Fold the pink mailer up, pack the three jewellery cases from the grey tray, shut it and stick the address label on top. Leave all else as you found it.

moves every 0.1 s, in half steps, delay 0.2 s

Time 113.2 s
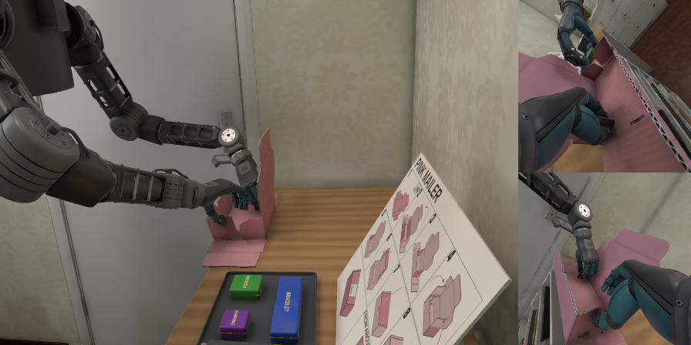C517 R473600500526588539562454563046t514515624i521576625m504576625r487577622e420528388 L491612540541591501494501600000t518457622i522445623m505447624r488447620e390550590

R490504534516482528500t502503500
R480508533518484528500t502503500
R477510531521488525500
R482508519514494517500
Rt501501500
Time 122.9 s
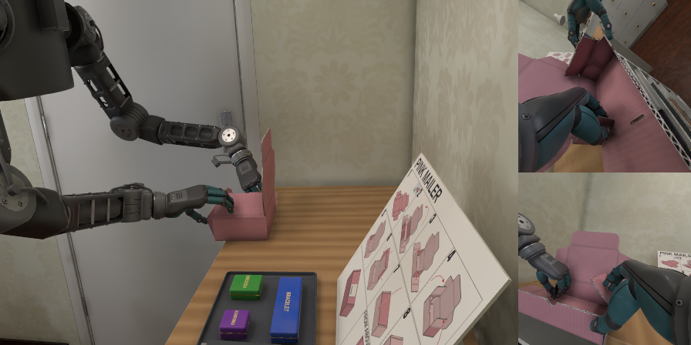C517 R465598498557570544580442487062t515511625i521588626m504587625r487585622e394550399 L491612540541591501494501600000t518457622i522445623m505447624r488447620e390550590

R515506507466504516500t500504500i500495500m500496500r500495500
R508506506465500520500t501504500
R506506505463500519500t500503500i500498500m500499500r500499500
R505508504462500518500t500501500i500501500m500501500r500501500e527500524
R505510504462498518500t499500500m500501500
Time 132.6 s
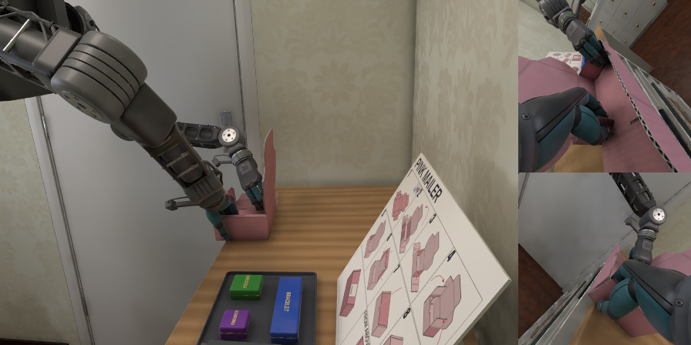C517 R470612494521597510504489599004t517538623i521557625m504557624r488556621e443507401 L492612540541591502494501600000t517457622i522445623m505447624r488447620e390550590

Rt499517493i499491496m500498499 L493530505t500486494i499508498m500502499r500499501
Rt498515495i500493497m500499500r500499500 L493526505t500493498i499504500m500501500r500500501
Rt498513495 L495524503t501500500i501500500m500500501r500500499
Ri500493498 L495522503t500502500i501498500m500498500r500498499
Rt498512496i500494498 L495520503t500500499i501498500m500499500r500498499
Rt498512495m500499499 L493516505t500499499m500498500
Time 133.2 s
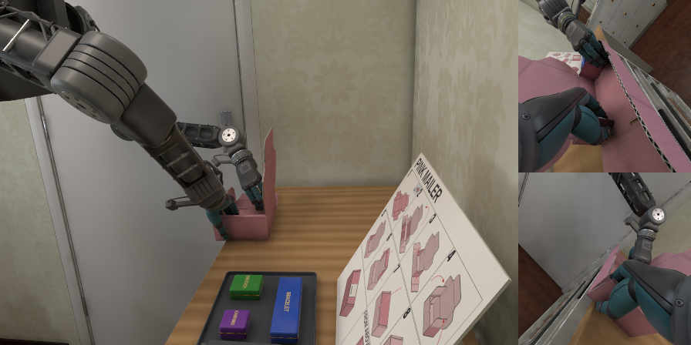C517 R470612494521597510505488599005t517538623i521557625m504558624r487557622e442507401 L491612540541591502494501600000t517460623i521445623m505446624r488447620e390550590

L493512505t500499499i501496501m500498500r500498500
Rt498515495i499491497m500497499 L493490505t499509500i501487502m500491500r500491501
Rt498516494i499490497r500498499 L493458505t498509501i500486503m500494501r500493502
Rt498520493i499488496m501496499r500497499 L493428505499498502500t498512501i499485502m500491501r500491502
Rt498518493 L492418509497498503500t499506501i499497501r500494501
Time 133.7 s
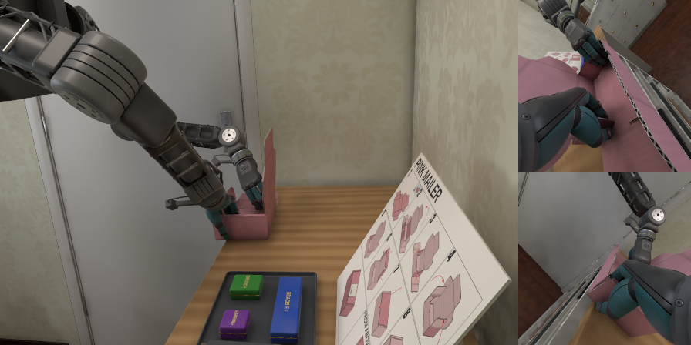C517 R470612494521597511504488599004t517538623i521558625m504558624r487557622e443507401 L491611541540591503494500600011t517465623i522438624m505440624r488440620e389550592

Rt498515494i500490496r500498499 L488432508492492506500i500502500
Rt497511496i500492497m500497499 L487450503483486512500i500504500
Rt497508497i500494498m500498500 L485470493476482517500
Rt496507498i500495499m500499500r501499500 L485480493476480517500
Rt496505498i500496499 L486484491476480517500
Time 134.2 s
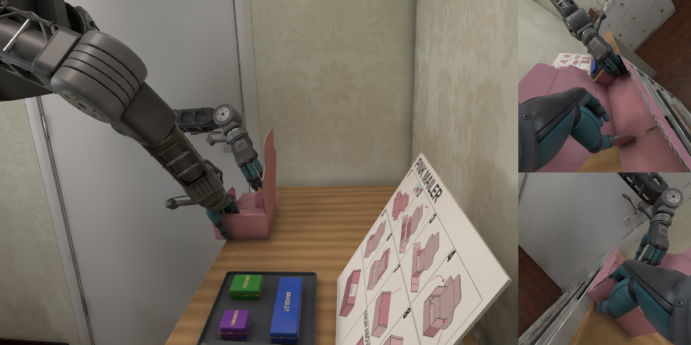C517 R470611494521597511504488599005t516538624i521558625m504558625r487557622e443507401 L487594541533594496485509598025t516473624i521433625m505433625r488433622e387548596

Rt496504498m500500499 L488484490476480517500
Rt498503499i500498499r500499500 L488486490475480518500
Rt499502499m500501500 L488486490476480517500m499499500
Rt500505499i500497499m499500500 L486486491476480517500
Rt501509497i499494498m500498500 L485486490476480517500
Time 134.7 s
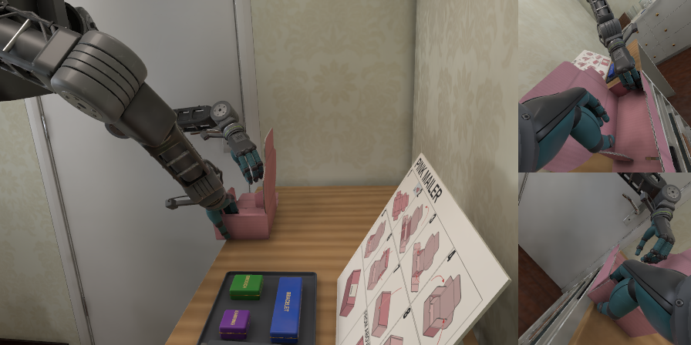C517 R470611494521597511504488599007t514536624i521558625m504558624r488557622e443507401 L484590538521596481465526590025t516473624i521433625m504433625r488432622e382549594

Rt501511496i499493497r500498499 L488490493481484513500
hold
Rt501509497i500493498m500498499 L500498500
hold
Rt501511497i500492498m500497499
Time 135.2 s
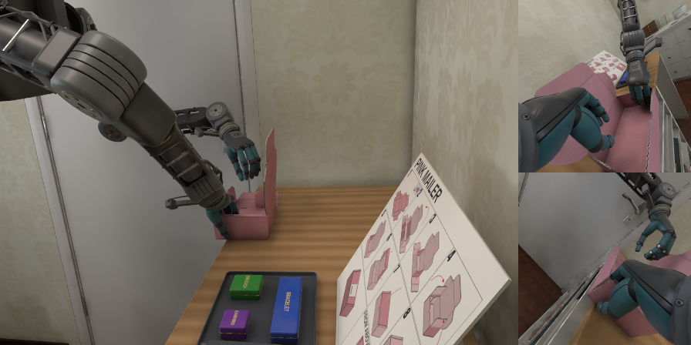C517 R470611494521597511504488599005t515538623i521558625m504558625r487557622e443507401 L481588536515594471453533582025t516473624i521433625m504432625r488432622e379551593

Rm500498499
Rt501510497i499493497r500499500
Rt501507498i499495498m500499500 L503500500
Rt501505498i500496498m500499500
Rt500504499i500497499m500501500
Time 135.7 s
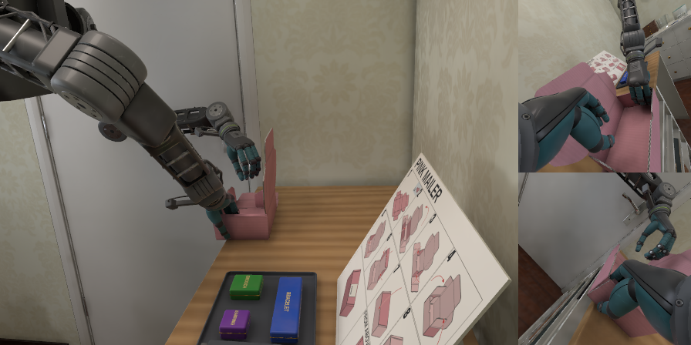C517 R470612494521597511504488599005t515537624i521558625m504558625r487557622e443507401 L481588537516595471453533582025t516473624i521433625m504432625r488432622e379551593

Rt500503499i500497499
hold
Rt501506499i500495499m500499500 Lt500500501i500499500
Lt516493500i501485501m500494502r500498500
Rt501506498 Lt540474491i502460497m500472505r499484503
Lt550455475i504442485m500439495r497464501
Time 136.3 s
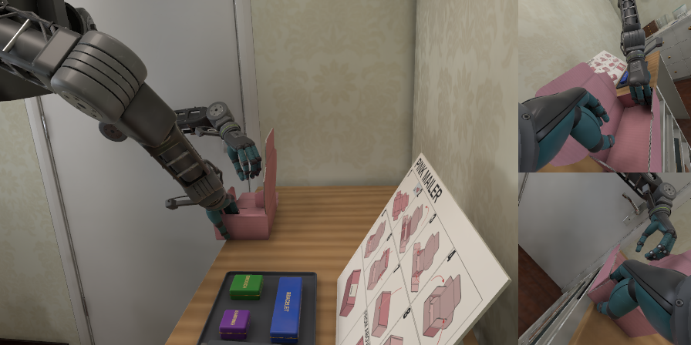C517 R470612494521597511504488599006t515537624i521558626m504558625r487557622e443507401 L482587536516595471453533582027t518473625i521430625m504431625r488432622e379551593

Lt534443460i505441472m501429480r496439486
Lt504444457i503466480m501445474r496443477
Lt488462469i501485488
Lt496487487r499486489
Lt499502502i496511510m500508506r500499499
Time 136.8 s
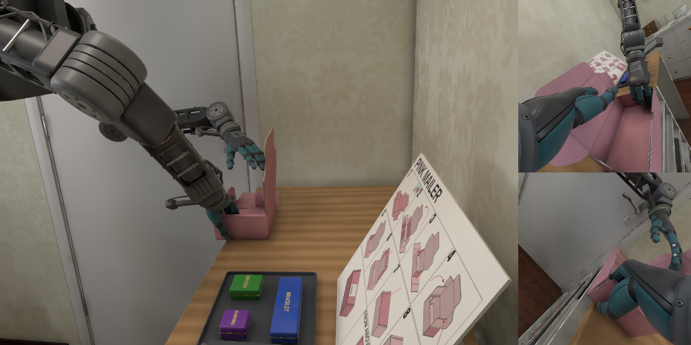C517 R470612494521597511504488599006t515537624i522558626m504558625r487557622e443507401 L482587536515595471453533582030t564401576i526361602m504351606r483363605e379551593

R500500500 Lt498517512i491541524m499547521r501529516
Lt485529515i492574525m500591504r504573512
Lt473540508i495573513m502593466r506593476
Lt467540496i499553500m503559454r506568449
Lt476528492m502519467r503528452
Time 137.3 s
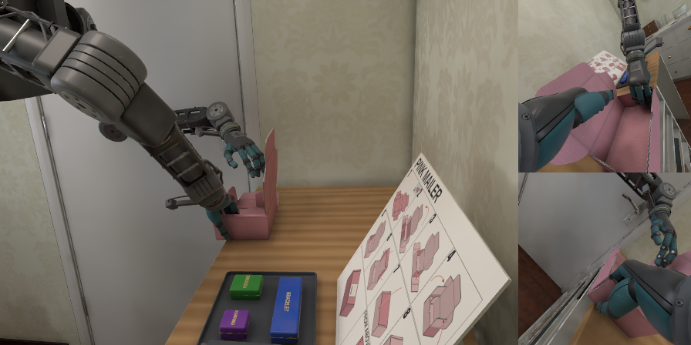C517 R470612494521597511504488599006t515537624i522558626m504558625r487557622e443507401 L482588536516595471453533582000t547425589i517426629m504438612r487431614e379551593

hold
Lt493506497i501505499m500501494
Rt500505499 L500502490497500500500t497502498i501503499
Rt500503499i499497498 L501504454491506495500i500503499e504514470
Ri499497499 L503508414485512493500t499502499i500501500
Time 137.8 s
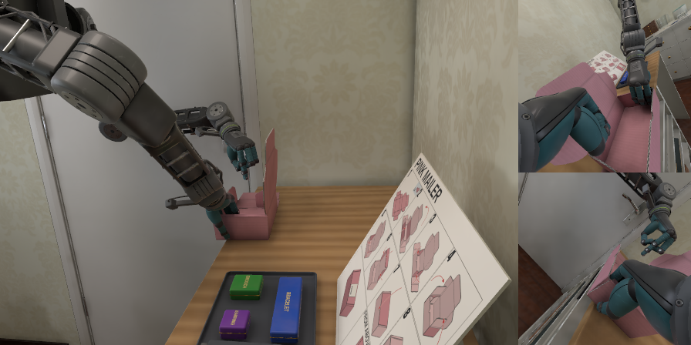C517 R470612494521597511504488599006t515537624i522558626m504558625r487557622e443507401 L482588536515594471453533582000t522454582i517451625m506457576r490459566e379551593

Rt500502499i500498499 L505510393482514490500
Rt501503499i500497499 L508510393483516489500
Rt501506499i500495499 L511512395483520489500
Rt501508498i499495498m500499499 L517514397483524489500
Rt501510497i499494498m500498499 L517518410486522491500
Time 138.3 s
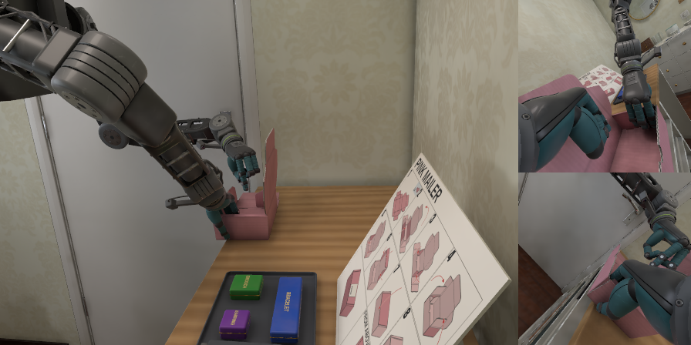C517 R470612494521597511504488599006t515536624i521558625m504558625r487556622e443507401 L483590511518588456468548582000t521456581i517453624m506457575r490459566e385555579

Rt501507498i500495498m500499500 L509520427492518494500e540498461
Rt501505499i500496499 L501522452495510496500e527496483
L499518470e514498496
Rt500504499i500497499m500500499 L499512486
Rt500503499m500501500 L498506493
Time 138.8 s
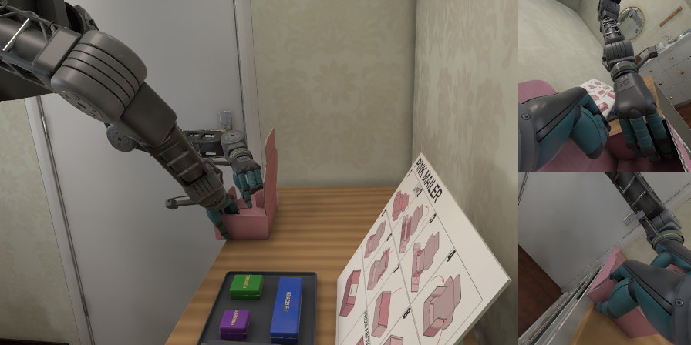C517 R470612494521597511504488599006t516537624i521558626m504558625r487556622e443507401 L485594494516583447481555581000t521456581i517453624m506457575r490459566e394555571

Rt500502499i500498499
Rt500501499
hold
Rt500504499i500496499m500499500
Rt501509497i499494498m500498499 L500502500
Rt501513496i499492498m500497499r500498499 L502508501
L503516503
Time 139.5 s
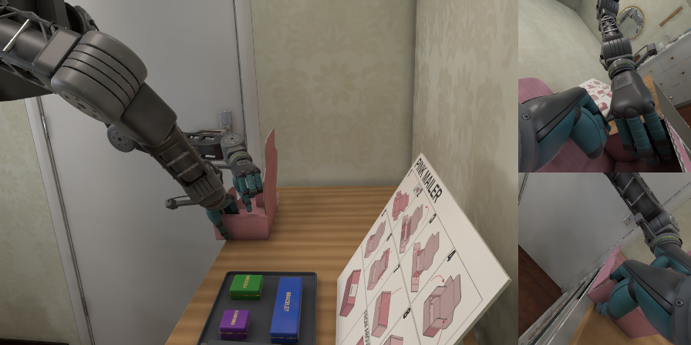C517 R470611494521597511504488599007t515536624i521558625m504558625r487556622e443507401 L485595493516583447480555581000t521456581i517453624m506457575r490459566e394555571

Rt501511497i500493498 L502520504500498500500
Rt501509497i500494497r500499500 L502520504
Rt500506498i500495498m500499499 L501524506
Rt500504499i500496499m501500500 L499530507e506496508
Rt500503499i500497499 L499536507e510496513
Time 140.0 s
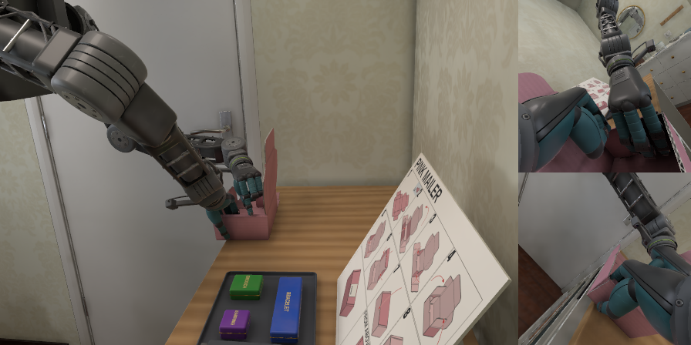C517 R470612494521597511504488599005t516537624i521558625m504557625r487556622e443507401 L486598494517583447480556580000t521456581i517451625m506457575r490459566e394555570

L498538509e510496510
Rt500503499 L496534507i501509497
Rt500503500i500499500m499500500r501496498 L499514504i501510497
Rt502506499m499499500r501494498
Rt502507498i500499500 Li501506498
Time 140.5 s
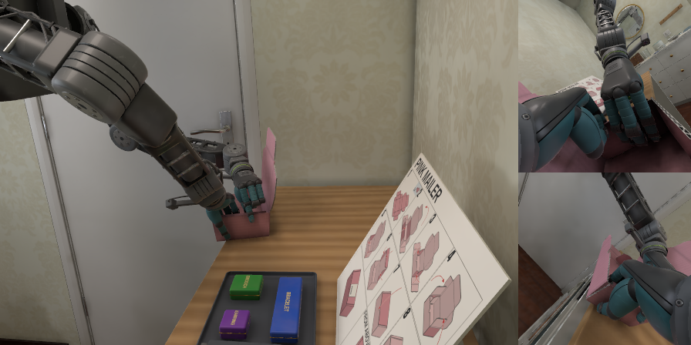C517 R470611494521597511504488599007t514535624i521556625m505559625r486560624e443507401 L486603494517583447480556581000t521456581i517449626m506457575r490459566e396555571

Rt502506498r501495498 Li501507498
Rt502504498m500499499r501494498
Rt502503499i500500499
Rt502502500r500494498 L498514509i501507497
Rt502504499 L498520512
Rt502509498i499497500m500498499r501493497
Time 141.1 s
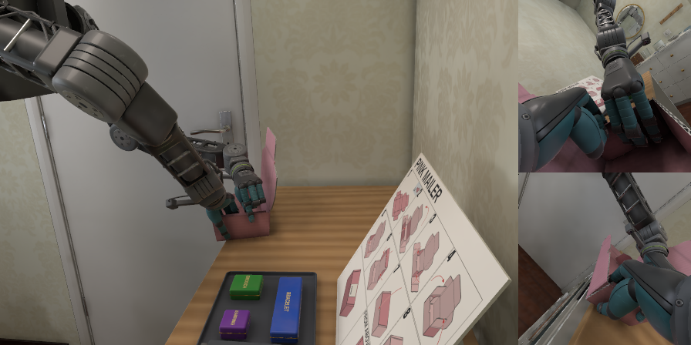C517 R470611494521597511504488599008t515535624i521557625m504559626r487561624e443507402 L486603494517583447480556581000t521456581i517451625m506457575r490459566e396555571

Rt503512496i499495499m500496499r501492497
hold
Rt502510497r501493497
Rt502507498i500497499m501497499
Rt502505499i500499500m501498499
Rt502503499r501494498 L497514510
Rt501503499i500499500m500499499r500495498 L498500506
Rt501502500i500499500 L498484499i501508497
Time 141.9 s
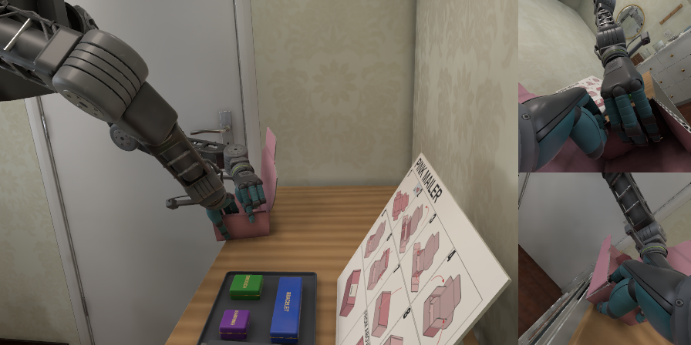C517 R470611494521597511504488599007t515536624i521557625m504559626r487561623e443506402 L486603494517583447480556581000t521456581i517451625m506457575r490459566e396555571

Ri500501500 L495468496
Ri500500499m500499500 L495460496i501505498
Rt501503499r501495498 L499466507
Rt501502499 L501474514
Ri500500501r500499499 L503484515i500499500
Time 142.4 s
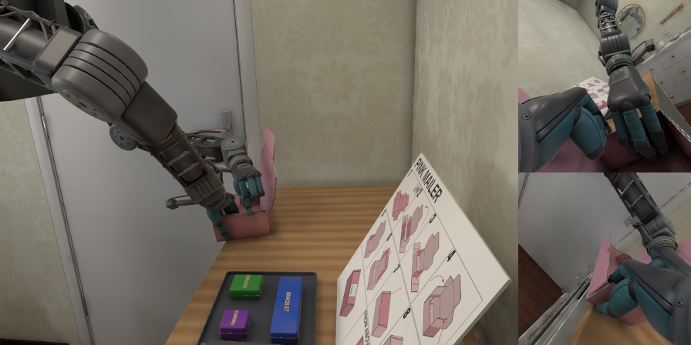C517 R470611494521597511504488599007t516536625i521558625m504559626r487558622e443506401 L485596495517584448480555581000t521457581i518458623m506457575r490459566e395554574

Rt500502499i500498500m500499499 L501490511i500498501
Rt500507498i500495499m500498499r500499500 L501496506
Rt500506498r501500500
L502500501i499498501
Ri500496499 Li499498501
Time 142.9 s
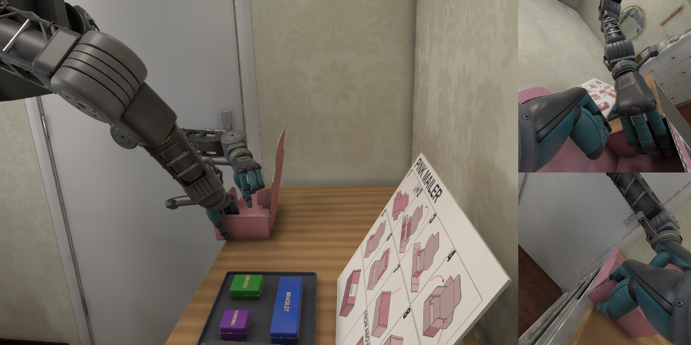C517 R470612494521597511504488599006t516537624i521558626m504558625r488557621e443507401 L486594497517583447480555581000t521457581i518455624m506457575r490459566e395554576

Rt500504499i500497499r499500500
Ri500496499 Li500498501
L500502497
Ri499497499 L499508492
Rt500504499i499498499m500501500 L500516487
Rt500503499 L500520490
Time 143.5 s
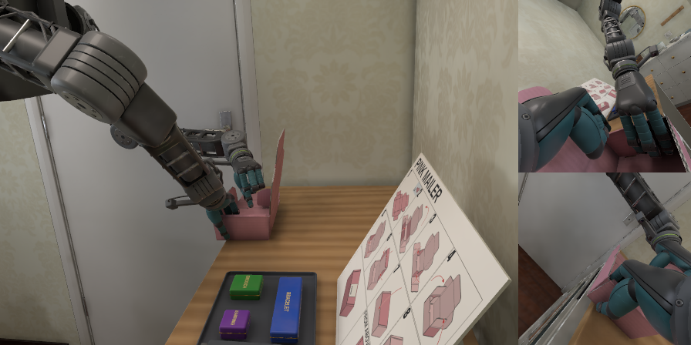C517 R470611494521597511504488599006t516536624i521558626m504557625r487557621e443507401 L486594496517583447480555581000t521456581i518453624m506457575r490459566e395554575

Rt500502499i500498499 L501522496
Rt500503499i500497499m500499500 L500524503
Rt500506499i500495499m500498500 L500522503
Rt501510497i500493498m500497499r501499500 L499520504
Rt501511497 Li499500500
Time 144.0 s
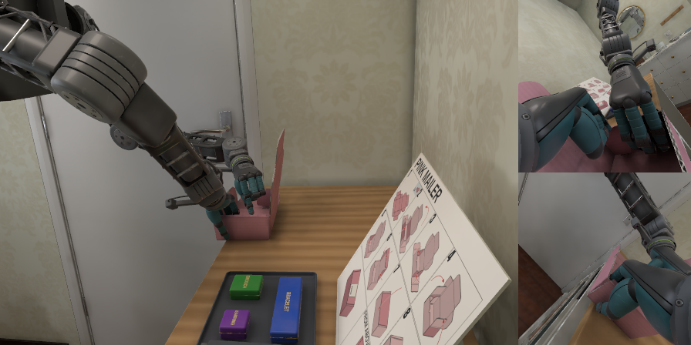C517 R470612494521597511504488599007t516536624i521558625m504558625r487557621e442507401 L486598495517583447480556580000t521456581i518452625m506457575r490459566e395554573

Rt501508497i500495498m500499499
Rt500506499i500497499
Rt500504499i500498499m500501500 Li500502499
Rt500503499 Li500503499
Rt500502499i500498499 L500518500
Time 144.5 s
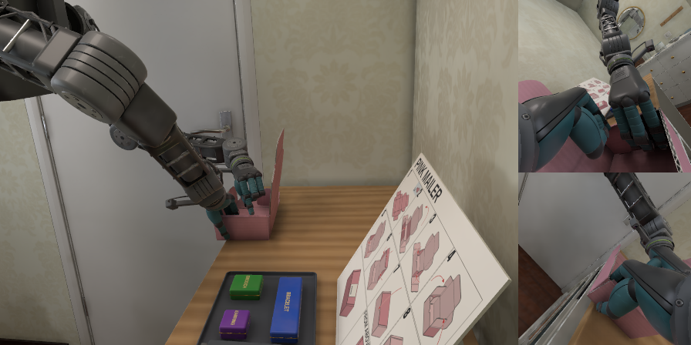C517 R470612494521597511504488599006t516536624i521558626m504558625r488557621e443507401 L486598495517583446480556580000t521456581i517450625m506457575r490459566e395554573

Ri500499499r499500500 L499524502
Ri500498499 L497530503i500504499
Rt500506499i499496499m500499500 L496534505i501505498
Rt501510497i499494498m500498499r500499500 L495538503
Rt501512496i499493498m500497499 Li501506498
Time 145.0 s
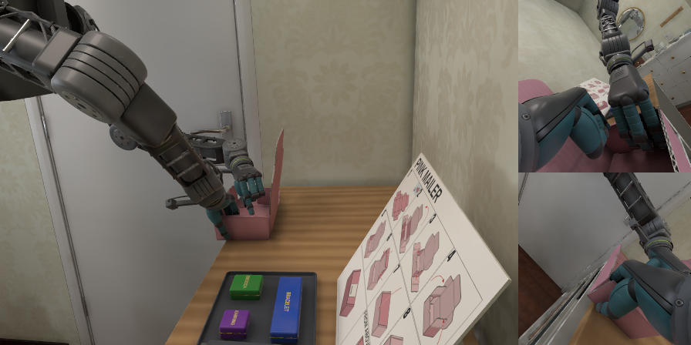C517 R470612494521597511504488599007t516536624i521558625m504558625r487557621e442507401 L486599496517582445481557580000t521456581i517448626m506457575r490459566e395555573

Rt501509497i500495499
Rt501507498i500496499m500499500 Li501507498
Rt500506498i500497499
Rt500504499m500500501 Li501509497
Rt500504499i500498499
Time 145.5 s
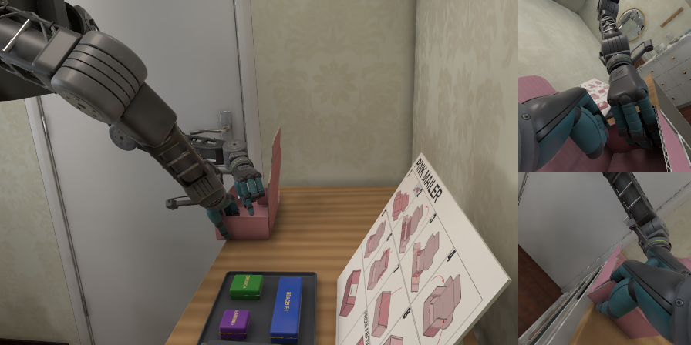C517 R470612494521597511504488599006t516536624i521557625m504557625r487556622e442507401 L486599496517582445481558579000t521456581i517446626m506457575r490459566e394555573

Rt500502499i500499500m500501500
L502518507i502514496
L506484518i502516495
L507456539512498505500i503517494
Rt500504499i500496498m500499499 L499450564521498507500i502511495
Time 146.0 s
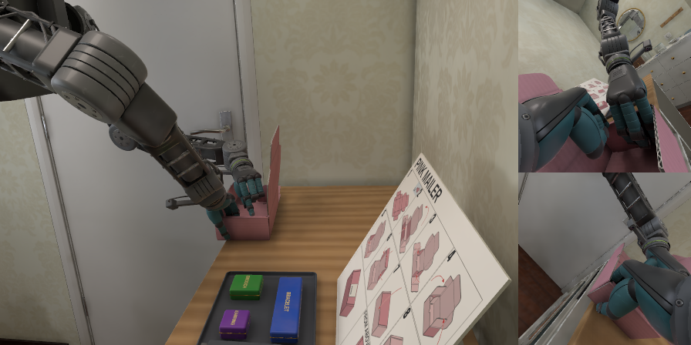C517 R470612494521597511504488599007t516536624i521558626m504558625r487556622e443507401 L486598497517583446480556580000t521456581i517450625m506457575r490459566e395555574

Rt500507498i500495498 L494462586529498509500i500499500
Rt500508498i500495498m500498500r500499500 L486476592534498512500i499495502
Rt501510497i499494498m500498500r500498499 L483480584535498514500
Rt501511496i499493497m500497499 L484484573532500511500
Rt501510497i499494498m500498499 L486488558525500510500i500499501
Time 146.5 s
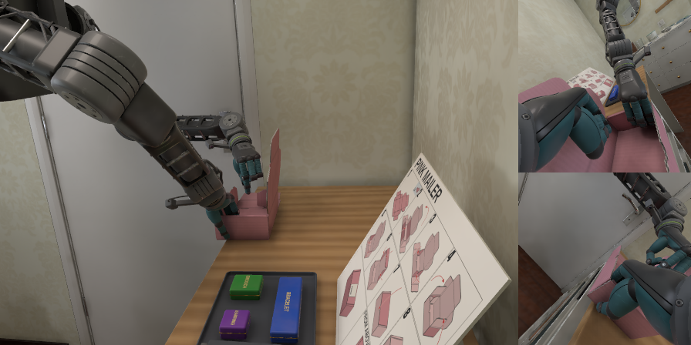C517 R470611494521597511504488599006t516537624i521558625m504557625r487556622e443507401 L484590518510594468475534591000t521456581i518456623m506457575r490459566e394548591

Rt501508498i500495499 L491492542518500507500
L495496525512500505500i500499501
Rt500507498i500496499m500499500r501499500 L498498512506500502500i499498501
Rt500505499r501500500
Rt500504499i500497499m501500500 L500500503
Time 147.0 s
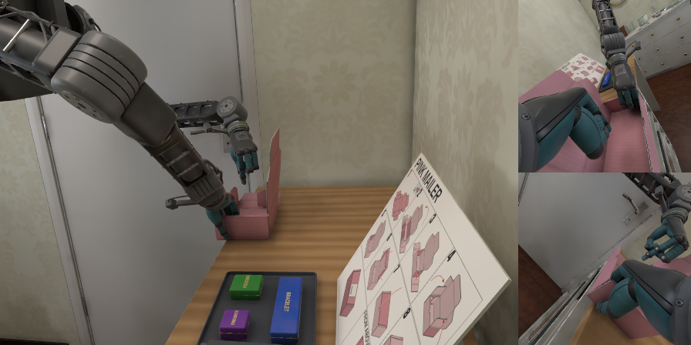C517 R470611494521597511504488599005t516537624i521558626m504557625r487556621e443507401 L481588528505598482473518595000t521456581i518454624m506457575r490459566e395544598

Rt500503499i500498499
Rt500502499
Ri500498499
Rm499500500 Lt500499501i500498501
Rt500502500 Lt499500513i499486504m500500508r500501503
Lt497514534i500472504m499491528r500503519
Lt495542542i501453501m498463546r498481546
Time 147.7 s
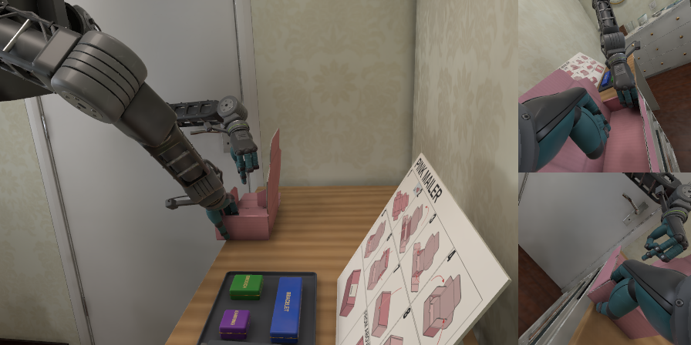C517 R470611494521597511504488599007t516536624i521558625m504558625r488556622e443507401 L481588528505598482473518595000t521456583i517449626m506457576r490460567e395544598

Lt495553529i503455497m498440540r497446552
Lt497540511i502469496m499446522r498434534
Lt499521499i503485496m500473504
Lt500509498m500489500r500479498
Lr500493499
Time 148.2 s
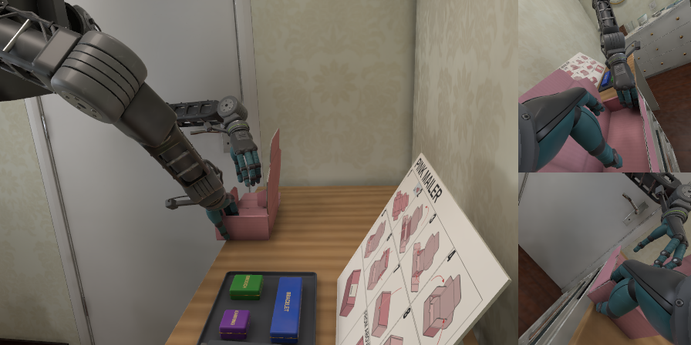C517 R470611494521597511504488599007t516536625i521558625m504558625r488556622e443507401 L481588528505598482473518595095t515507624i519398625m504398626r488401623e395544598

Rr499500500
Ri500499500 Lr500498500
Rt500501500
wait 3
R500500497 L500500497
R494500485501502498500 L496500483
R486500470 L490500468500502500500
R482502459500502500500 L485500459
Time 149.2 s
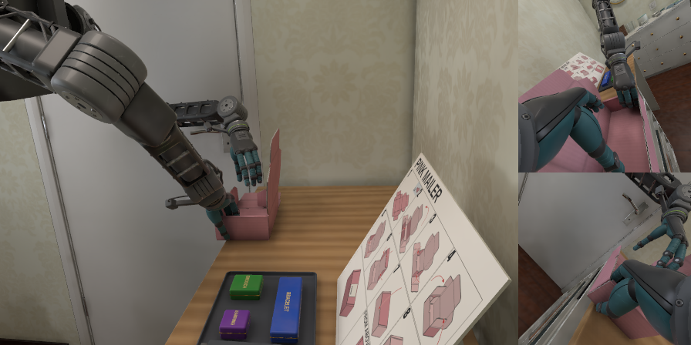C517 R470611494521597511504488599008t516536625i521559626m504558625r487557622e442507400 L481588528505598482473518595096t515512623i521395624m504393626r487393622e395544598

R483500460500502500500 L485500459500504500500
R483500460500504500500m500501500r501499500 L485500459
R482500459 L485500459
R484500466500502500500 L486500463500502500500
R487500471 L491500470
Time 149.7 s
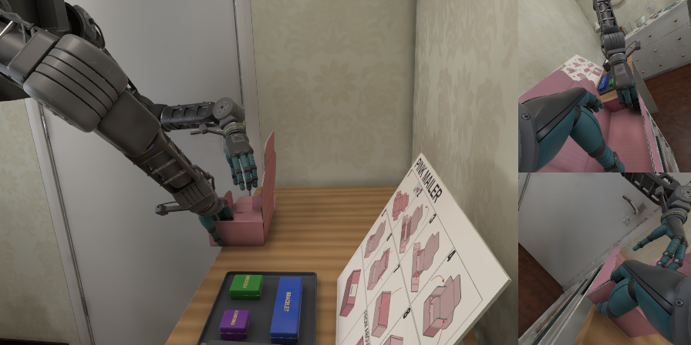C517 R466611484522597510507488599008t516536625i521558626m504558625r487557622e436508389 L478588518504598482475518595096t515512623i521395624m504393626r487393622e395546594

R491500480500502500500m500499500 L494500479500502500500
R494502485 L496500486
R497500495 L498500493
R498500496
L498500499
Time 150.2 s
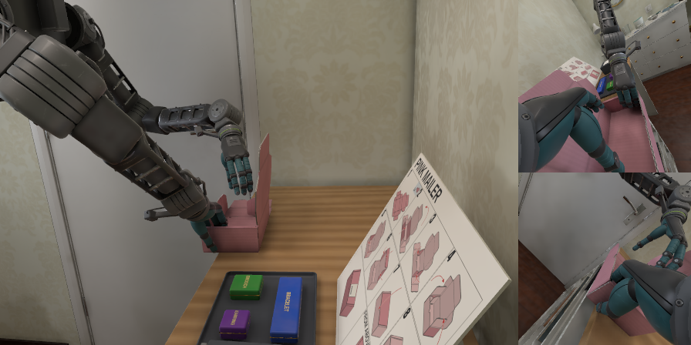C517 R463611478522597510508488599008t516535625i521558626m504558625r488557622e432508385 L476588512504598483476518595096t515512623i521395624m504393626r487393622e396547592

hold
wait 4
R500502503
hold
hold
hold
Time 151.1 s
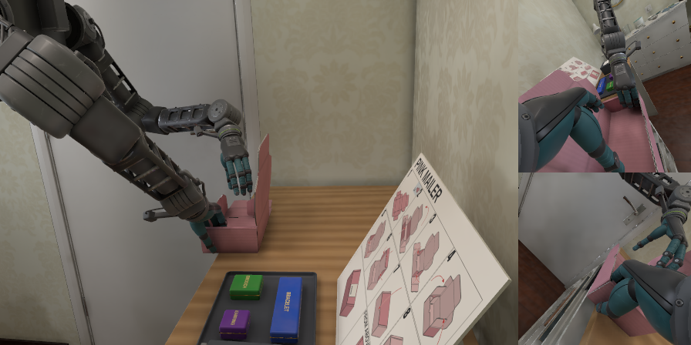C517 R463612478522597510508488599008t516535625i521558626m504558625r488557622e432508385 L475588512504598482476518595096t515512623i521395624m504393626r487393622e396547592

R500500500
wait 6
L500500500500502500500
R499500502502504501500 L504500498500504500500
R497500500502508501500 L505500497500508500500
R497500500500508500500 L505500497
R498500499t500501499 L503500497500504500500
R500500500500502500500 L501500498
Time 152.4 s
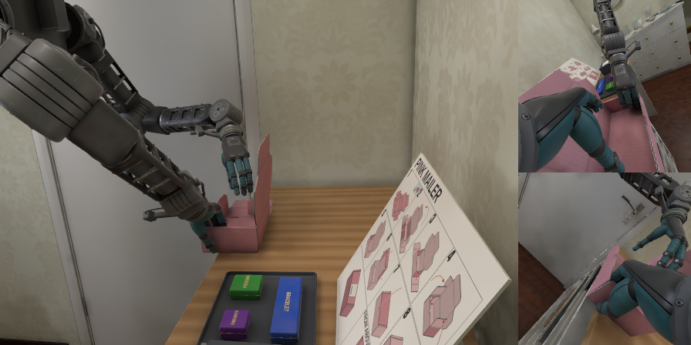C517 R463612478522597510512487598008t516535625i521558626m504558625r488557622e430510384 L476588511504598482480518596096t515512623i521395624m504393626r487393622e398547592

R500500500500502500500 L501500498500502500500
hold
Rt500502500
Rt500504499i500498499
hold
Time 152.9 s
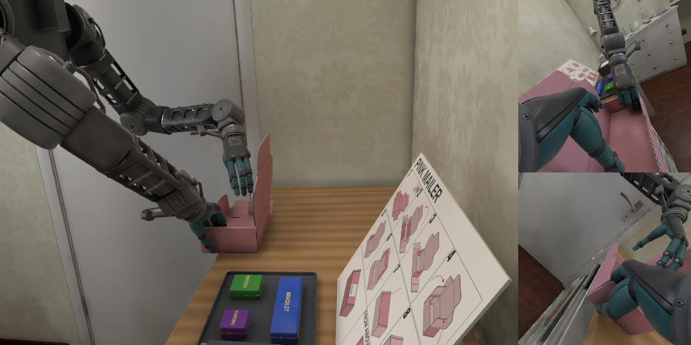C517 R463612478522597509513488598007t515535624i521557625m504558625r488557622e430511383 L477588511503598482481518597096t515512623i521395624m504393626r487393622e398547591

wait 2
Rr500498499
Rt500504499m500499500
hold
Lt500496501i500503501m500503500r500502500
L502512510510504500500t500483502i500516502m500512500r500512500
Rt500503499r500499500 L505530522521510499500i500516501
L507552526527512499500t499486500i500512500m500511499r500511500
L506572521523510498500t499490500i500509500m500511500r500511500
Rr500498499 L503588513514506499500t500490500i500510500m500512500r500512500
L501596506t500493500i500504500m500512500r500511500
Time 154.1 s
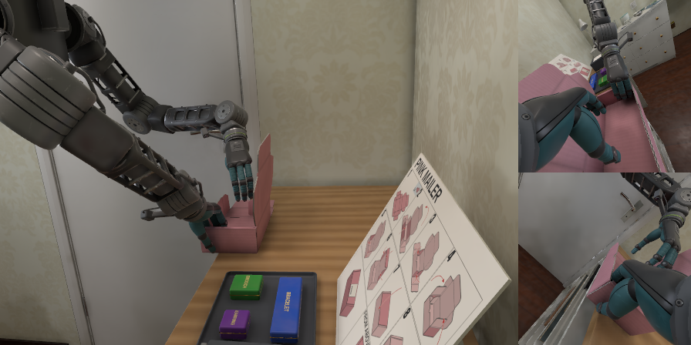C517 R463612478522597509513488598007t515535624i521557625m504558625r487557622e430511383 L477596516503600496487505599071t515495625i521411625m504407625r487406622e402546590

Rt500504499 L499572502i500504500m500505500r500505500
L498534499t500501500m500500499r500504500
Lt500492499i500507499m500501499r500502500
Lt500499500i500501500m500501500
Lt501488498i500506499m500505500
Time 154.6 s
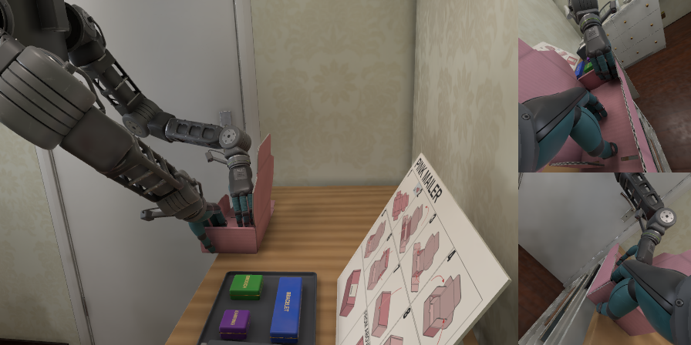C517 R463612478522597509513488598007t515535624i521557625m504557625r487557622e430511383 L478612517503600500489501599052t515487624i521421626m504418625r488419622e402547587

Lt500503500i500498500m500502501
R500500500
L503498500
hold
hold
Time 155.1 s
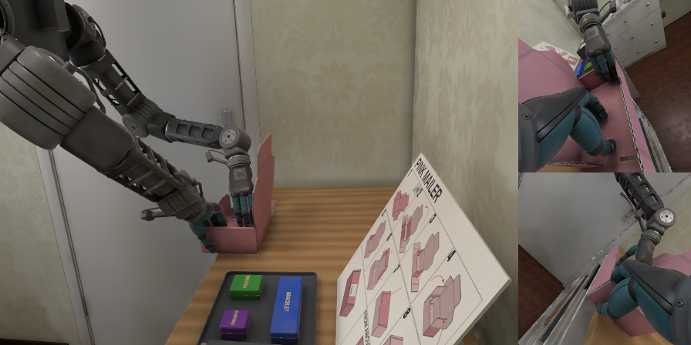C517 R463612478522597509513488598007t515535624i521557625m504557625r487557622e430511383 L478612517504600500489501599049t515485624i521421625m504421625r488420622e402547587

hold
L500502500
L500510500
L500518500
L498520499
L497524500
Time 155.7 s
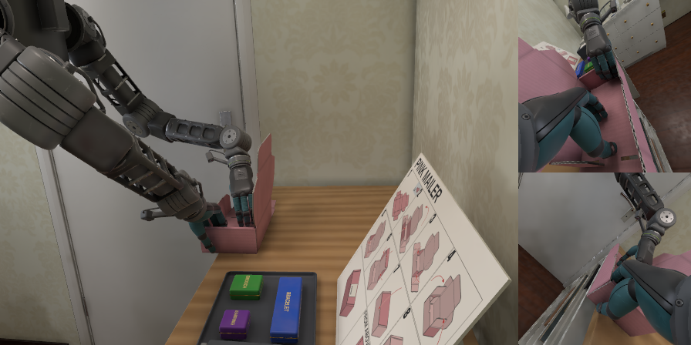C517 R463612478522597509513488598007t515535624i521557625m504557625r487557622e429511383 L478613517504600499489501599050t515486624i521421625m504421626r488420622e402548586

L494530501
Rr500499500 L495532503t498498501
Lt497497501i500498501m500499500
Lt497496501
Lt496495501i500497501
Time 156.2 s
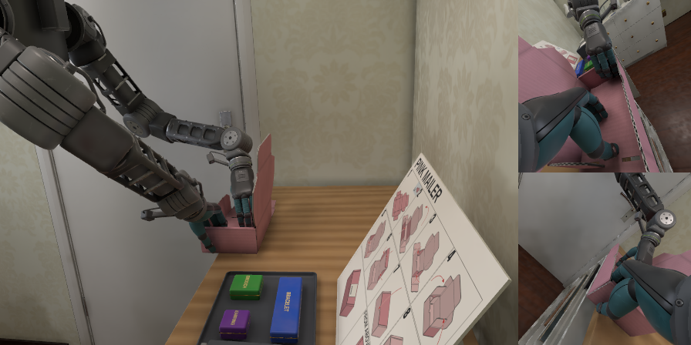C517 R463612478522597509513488598007t515535624i521557625m504557625r487556622e429511383 L479613516504600500489500599052t517489624i521422625m504421625r488420622e403547586

Lt495495501
R500498500t500502500i500499500 L491534505t495494500i499496501
R503494500501500498500t500501500i500499500 Lt494494500
R506488499501500496500t500499500i500502500m500502500r500502500 L491532505
R507484498t499497499i500504500m500504500r500504500 L492530504t493494499i499496500
R508478499500500500500t500501499i500501500m500501500r500501500 Lt493494499i499496500
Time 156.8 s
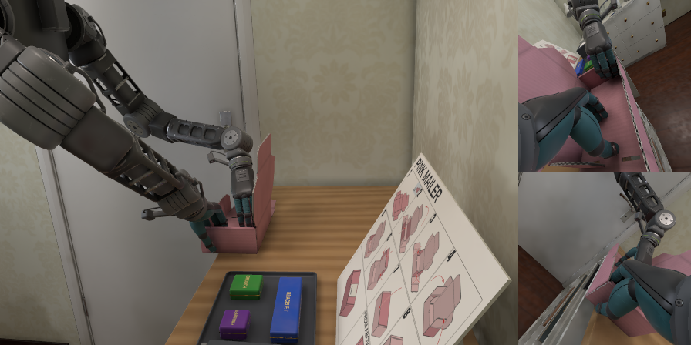C517 R464611479523597510513487598009t516533625i521557625m504557625r487556622e429511383 L479612516503600500489500599051t517488625i521422626m504420625r488420622e403547586

R510468500496502507500t500499499i500502500m500502500r500502500 Lt493494499
R507462501493504512500t500495500i500506500m500506500r500508500 Lt493494499i500496500
R504474498t499494500 Lt493493500
R500492497496502505500
Rt500499500 Lt492493500i500496501
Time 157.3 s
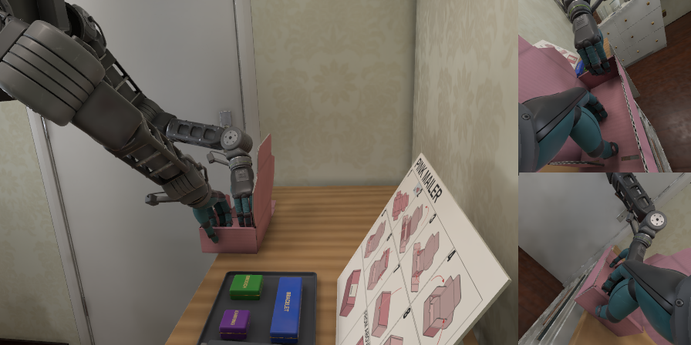C517 R466603479519598507515490598021t515528624i521564625m504564625r487565622e434502384 L479613517503600500489500599051t517487624i521420625m504420625r488420622e402548586

Rt500501500
hold
Lt491493499
R498500496 L493528502
R497500495
Lt491493499
